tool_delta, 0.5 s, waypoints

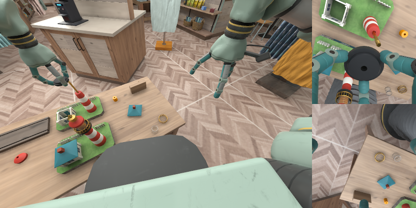R 217 257 323, 0 100 0, -92 0 -39, 142, tips 0 -82 147, 71 41 147, -71 41 147. L -425 302 369, 0 100 0, 11 0 99, 52, tips 0 34 145, 30 -17 146, -28 -17 146. Base. Camera 1339, 0 79 62, 100 0 0

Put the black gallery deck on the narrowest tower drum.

R500500500500500500500m500500500 L506526504500501500485t500489497i485509495m514508495 B500500500
